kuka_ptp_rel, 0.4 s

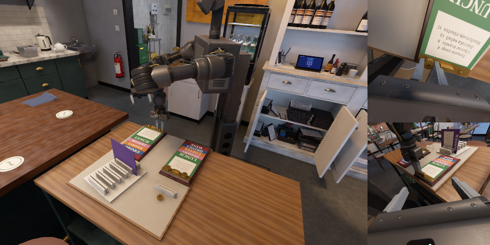R joints 59 35 -78 85 -44 36 -148, 506 -53 1004, -23 91 -36, 96 26 4, 110. L joints 85 17 -119 120 -65 -19 72, 385 145 911, -1 0 -100, 88 -47 0, 23. Torso joints 859. Base. Camera 407 1100 1546, -15 -84 -52, -99 14 6

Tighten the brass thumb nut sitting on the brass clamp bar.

R: PTP_REL {A1 0.00, A2 -0.09, A3 -0.06, A4 -0.19, A5 0.00, A6 0.06, A7 -0.08}
L: PTP_REL {A1 1.81, A2 -1.47, A3 -3.26, A4 -0.28, A5 3.06, A6 0.63, A7 -51.10}
L: GRIP(0.2)
